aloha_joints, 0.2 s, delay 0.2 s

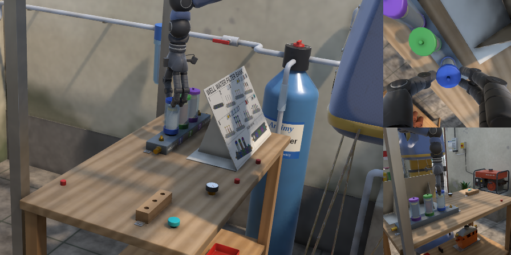R joints 92 46 -113 92 -68 0 -5, 801 -358 175, 1 0 -100, -78 63 -1, 49, tips 0 -35 176, 15 36 178, -15 36 178. Torso joints 883. Base. Camera -21 1427 798, 36 -87 -35, -91 -41 8
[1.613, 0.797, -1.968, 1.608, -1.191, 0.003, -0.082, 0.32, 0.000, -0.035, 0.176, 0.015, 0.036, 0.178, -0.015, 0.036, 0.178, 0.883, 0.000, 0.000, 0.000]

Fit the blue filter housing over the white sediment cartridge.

[1.560, 0.811, -1.880, 1.610, -1.247, -0.043, 0.694, 0.22, 0.000, -0.018, 0.172, 0.015, 0.022, 0.175, -0.015, 0.022, 0.175, 0.882, 0.000, 0.000, 0.000]
